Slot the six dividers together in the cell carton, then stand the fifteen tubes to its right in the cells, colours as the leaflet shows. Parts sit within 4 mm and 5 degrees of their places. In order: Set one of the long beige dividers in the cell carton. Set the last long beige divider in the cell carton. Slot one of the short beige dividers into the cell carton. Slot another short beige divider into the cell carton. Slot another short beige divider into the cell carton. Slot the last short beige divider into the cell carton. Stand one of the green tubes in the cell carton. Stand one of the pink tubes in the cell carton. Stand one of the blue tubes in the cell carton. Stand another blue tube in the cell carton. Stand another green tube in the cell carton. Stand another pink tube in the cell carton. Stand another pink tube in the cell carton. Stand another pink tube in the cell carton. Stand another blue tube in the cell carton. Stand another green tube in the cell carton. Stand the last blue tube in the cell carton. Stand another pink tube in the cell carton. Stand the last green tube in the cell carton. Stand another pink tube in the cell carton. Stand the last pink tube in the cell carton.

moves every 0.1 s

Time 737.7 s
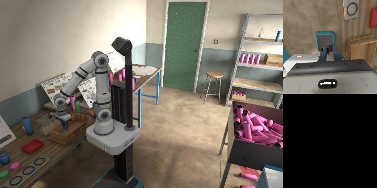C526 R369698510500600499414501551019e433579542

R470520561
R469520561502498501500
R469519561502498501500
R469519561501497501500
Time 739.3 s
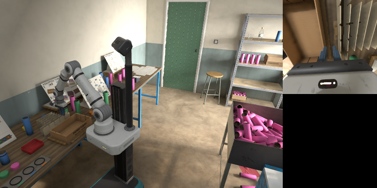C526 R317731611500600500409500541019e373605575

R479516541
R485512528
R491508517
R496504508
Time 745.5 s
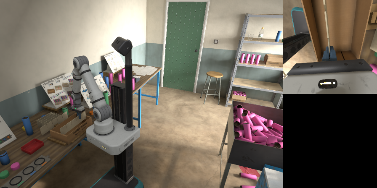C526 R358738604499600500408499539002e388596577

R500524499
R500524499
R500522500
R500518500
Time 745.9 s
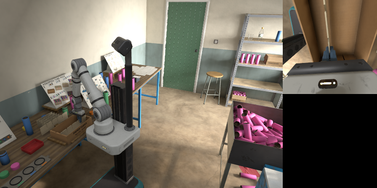C526 R358747603500600500408500539002e382603582

R500513500
R500508500
R500504500
R500502500
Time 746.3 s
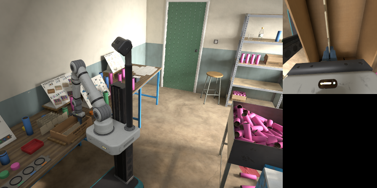C526 R358752603500600501408499539002e379605585

hold
hold
R500500500
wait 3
R500500500500500500516
hold
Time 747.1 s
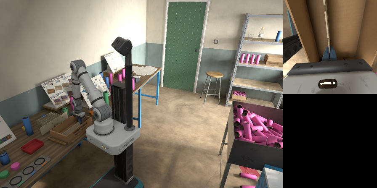C526 R358752603500600501408499539002e379605584

hold
hold
hold
hold
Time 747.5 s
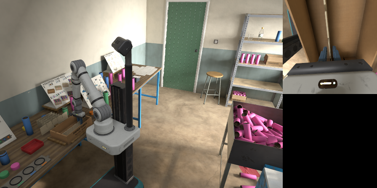C526 R358752604500600501408499539018e379605585

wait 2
R500497500
R500492500
R500482500
R499467500
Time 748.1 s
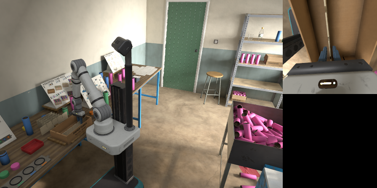C526 R358749604500600501408499539018e382603582

R495460501
R486465505
R474477510
R458488517
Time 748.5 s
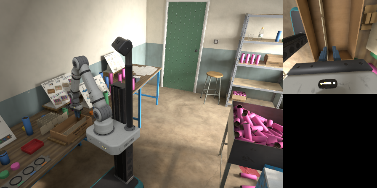C526 R352734606499600501408499539018e388596575

R446494521
R439497523
R438497524
R438497525500501501500
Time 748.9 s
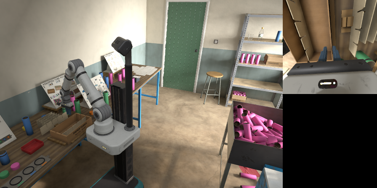C526 R328732615500600500408500539018e377604578

R441499523
R450504519
R463508514
R479511509
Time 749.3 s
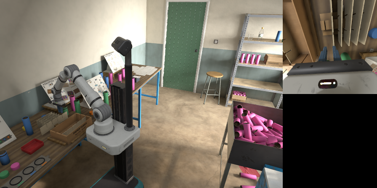C526 R306733623500600500408500540018e365616583

R491510504
R497506501
hold
hold
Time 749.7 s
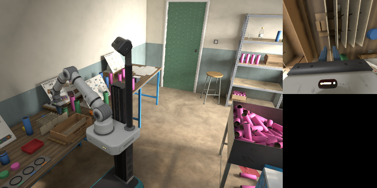C526 R304736624499600500408499540018e363619584

R501505500
R500512500
R500522500500499500500
R500528500
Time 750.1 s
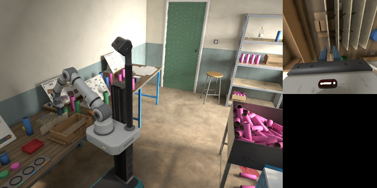C526 R304743624499600500408499539018e362621585

R500525500
R500519500
R500513500
R500508500500500500482
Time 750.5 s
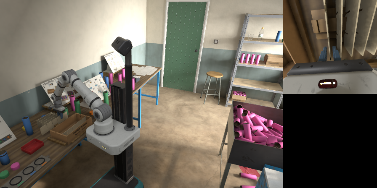C526 R304750624499600500408499539018e359627587

R500503500
hold
hold
R500500500
